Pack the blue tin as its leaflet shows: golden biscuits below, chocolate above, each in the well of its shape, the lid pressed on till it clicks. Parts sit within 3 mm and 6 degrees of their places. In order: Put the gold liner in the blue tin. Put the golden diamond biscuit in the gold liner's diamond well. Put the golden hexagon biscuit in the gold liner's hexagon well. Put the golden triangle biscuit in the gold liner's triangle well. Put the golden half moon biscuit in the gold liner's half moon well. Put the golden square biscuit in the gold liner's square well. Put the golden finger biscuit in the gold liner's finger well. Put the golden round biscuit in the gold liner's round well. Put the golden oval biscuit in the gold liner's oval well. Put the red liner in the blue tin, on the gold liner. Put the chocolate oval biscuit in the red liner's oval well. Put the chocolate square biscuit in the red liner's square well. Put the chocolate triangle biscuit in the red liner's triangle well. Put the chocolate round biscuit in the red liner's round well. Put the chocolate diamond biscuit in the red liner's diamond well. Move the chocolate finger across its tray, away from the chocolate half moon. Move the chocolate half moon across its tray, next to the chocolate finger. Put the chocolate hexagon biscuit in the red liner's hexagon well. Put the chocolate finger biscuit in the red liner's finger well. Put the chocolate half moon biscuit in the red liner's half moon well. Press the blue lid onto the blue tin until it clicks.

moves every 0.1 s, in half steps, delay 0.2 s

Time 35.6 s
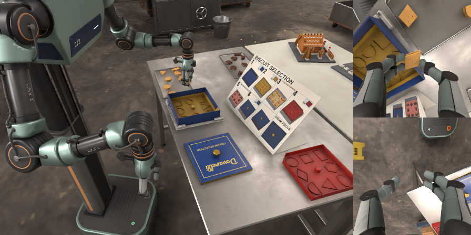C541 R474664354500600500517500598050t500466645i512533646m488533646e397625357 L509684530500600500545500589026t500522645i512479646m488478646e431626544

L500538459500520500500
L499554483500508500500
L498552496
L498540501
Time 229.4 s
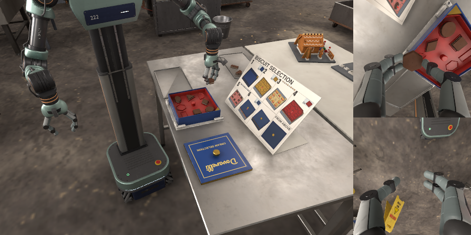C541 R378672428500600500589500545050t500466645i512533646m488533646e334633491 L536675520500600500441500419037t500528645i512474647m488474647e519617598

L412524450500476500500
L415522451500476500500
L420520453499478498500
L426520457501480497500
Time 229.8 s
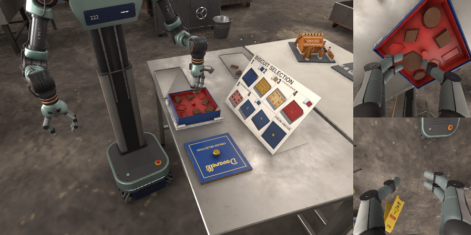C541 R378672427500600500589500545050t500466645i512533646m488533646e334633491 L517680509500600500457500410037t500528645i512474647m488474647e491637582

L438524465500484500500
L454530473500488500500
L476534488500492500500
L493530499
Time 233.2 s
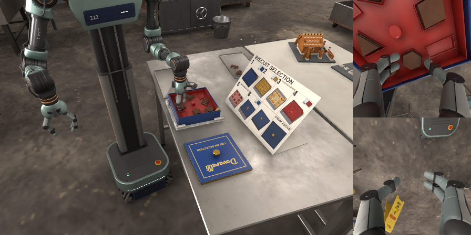C541 R378672427500600500589500545050t500466645i512533646m488533646e334633491 L499694497500600500476500403052t500535646i512466647m488465647e462642567

L543472573500506500500m500502500
L561488585500506500500t500496500i500505500m500504500
L570496581500508500500t500495500m500511500
L575498571501508502500t500495500i500505500
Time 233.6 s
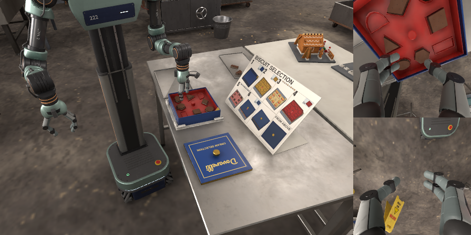C541 R378672427500600500589500545050t500466645i512533646m488533646e334633491 L504684506501600500474500403052t500535646i512466647m488465647e471641577

L579498565501506502500t500495500i500505500m500505500
L583498559500506500500t500495500i500506500m500503500
L589498558500508500500t500498500i500502500
L592498555498508501500t500495499i500504499m500505499
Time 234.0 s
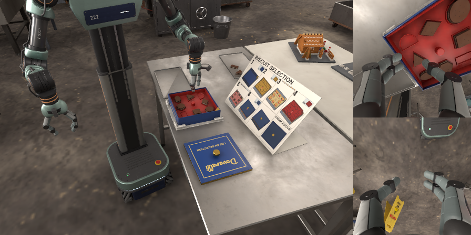C541 R378672428500600500589500545050t500466645i512533646m488533646e334633491 L520684522500600500469501405039t500529646i512472647m488475647e500629599

L593498552498506501500t500499500i500501500m500501500
L598498553500506500500t500496499i500504499m500502499
L597500551500508500500t500500501i500501500m500499500
L596504549499508498500
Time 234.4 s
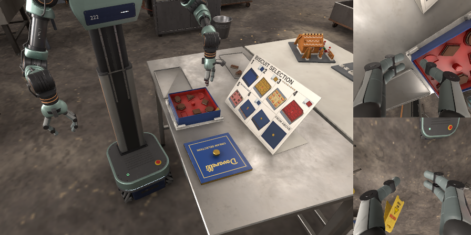C541 R378672428500600500589500545050t500466645i512533646m488533646e334633491 L540684534500600500464500407031t500525645i512476646m488478646e526601609

L593512552499508498500t500501500
L588518555500506500500
L586524562500506500500
L581526566499508498500
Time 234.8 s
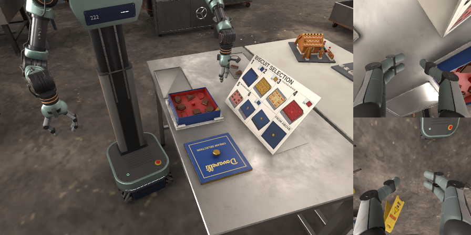C541 R378672427500600500589500545050t500466645i512533646m488533646e334633491 L561686545500600500458500409030t500525646i512477646m488477646e536583606

L578524574499508498500
L570518579500508500500
L557512587502508499500
L548506595501508497500
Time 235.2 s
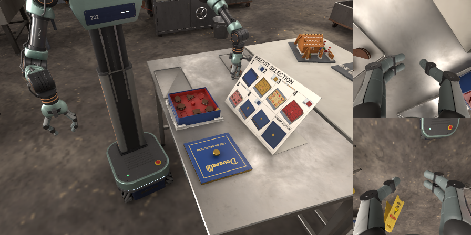C541 R378672428500600500589500545050t500466645i512533646m488533646e334633491 L580691559500600500454499411031t500525645i512477646m488477646e534587607

L536500602499508498500
L524498605499508498500
L510498608501508497500
L499500607502506499500
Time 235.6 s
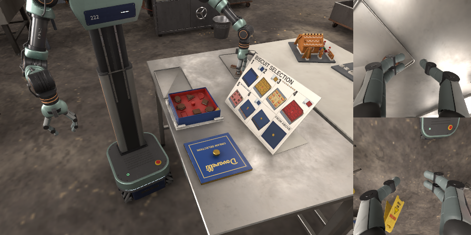C541 R378672428500600500589500545050t500466645i512533646m488533646e334633491 L591694579499600499449499414031t500525645i512477646m488477646e534586608

L490502597500504500500
L486504582500504500500
L487508562502504499500
L487514542
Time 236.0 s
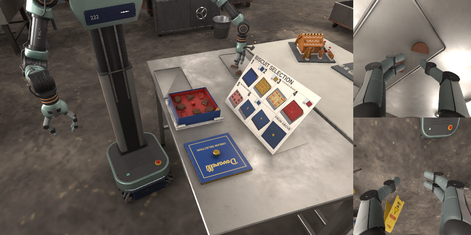C541 R378672428500600500589500545050t500466645i512533646m488533646e334633491 L592694602500600499445499416031t500525645i512477646m488477646e534581610

L491512525
hold
hold
hold
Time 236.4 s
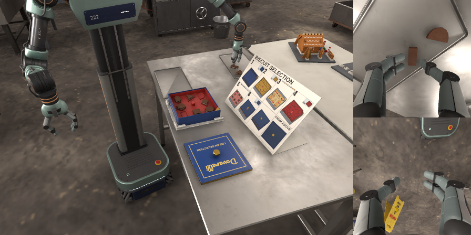C541 R378672428500600500589500545050t500466645i512533646m488533646e334633491 L590697612500600500444500417031t500525645i512477646m488477646e532584613

hold
hold
L496496500
hold
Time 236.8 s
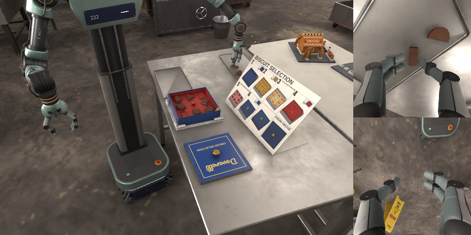C541 R378672428500600500589500545050t500466645i512533646m488533646e334633491 L590697612500600500444500417031t500525645i512477646m488477646e532584613

L496496500
hold
hold
L498514501
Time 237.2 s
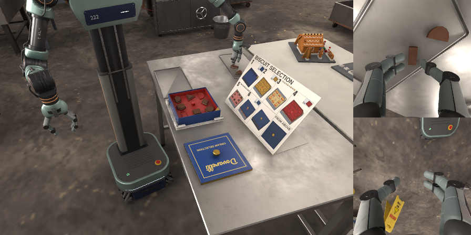C541 R378672428500600500589500545050t500466645i512533646m488533646e334633491 L589697612500600500443500417031t500525645i512477646m488477646e532583613

L498530501500502500500
L496532500
L496526500
L496516502
